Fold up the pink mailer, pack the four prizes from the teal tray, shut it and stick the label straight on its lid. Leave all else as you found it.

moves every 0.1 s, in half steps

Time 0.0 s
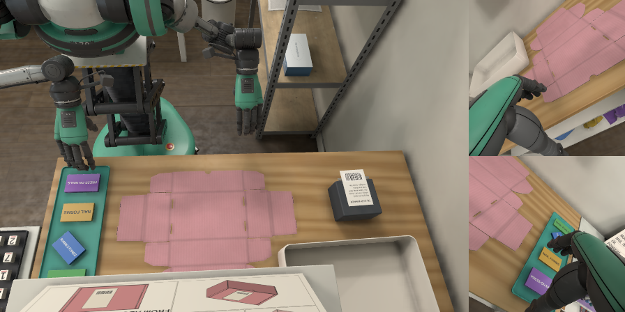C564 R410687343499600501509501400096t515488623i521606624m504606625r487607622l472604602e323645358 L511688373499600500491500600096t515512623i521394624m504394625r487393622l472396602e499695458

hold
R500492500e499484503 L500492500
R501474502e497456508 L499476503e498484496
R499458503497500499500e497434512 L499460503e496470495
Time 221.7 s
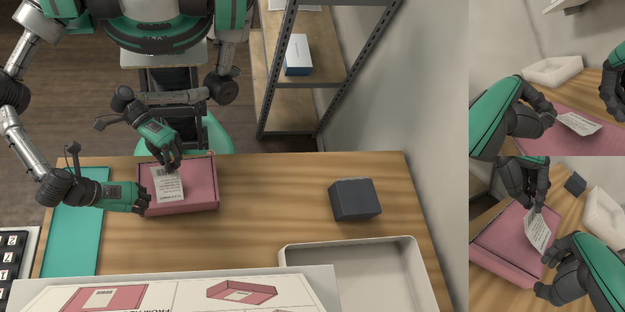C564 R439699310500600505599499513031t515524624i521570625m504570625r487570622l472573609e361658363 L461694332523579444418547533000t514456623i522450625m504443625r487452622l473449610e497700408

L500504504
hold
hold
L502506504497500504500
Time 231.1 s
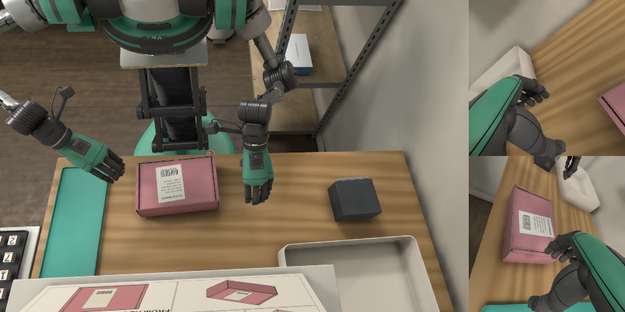C564 R418690332501600500593499464073t515503624i521591625m504591625r487591622l472592608e331647390 L516691319500600500487500599073t515497625i521409626m504409625r488409622l473409609e545688408

R462488494499512503500
hold
Rl499502499
R502502499500500500500l499502499
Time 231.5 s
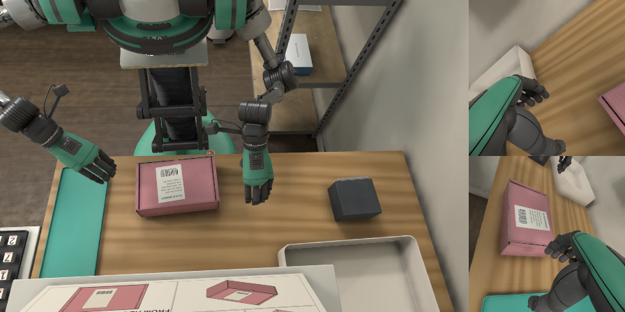C564 R415689331500600500592500462073t515503624i521591625m504591625r487591622l473591608e329645393 L516691319500600500487500599073t515497625i521409626m504409625r488409622l473409609e545688408

hold
hold
hold
hold
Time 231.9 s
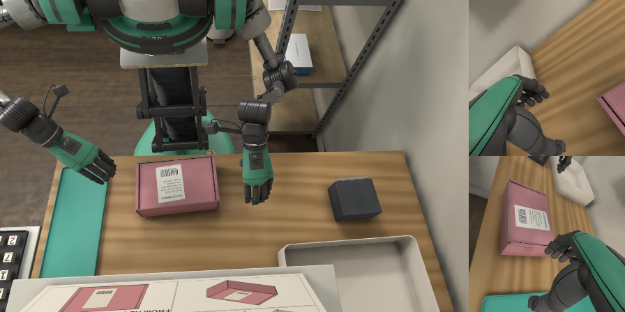C564 R415689331500600500592500462073t515503624i521591625m504591625r487591622l472593608e329645393 L516691319500600500487500599073t515497625i521409626m504409625r488409622l473409609e545688408

hold
hold
hold
hold
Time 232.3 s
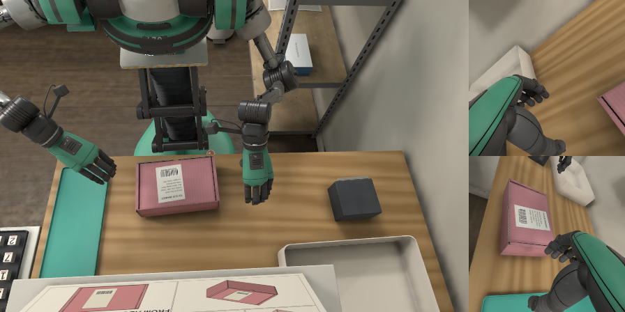C564 R415689331500600500592500462073t515503624i521591625m504591625r487591622l472593608e329645393 L516691319500600500487500599073t515497625i521409626m504409625r488409622l473409609e545688408

done
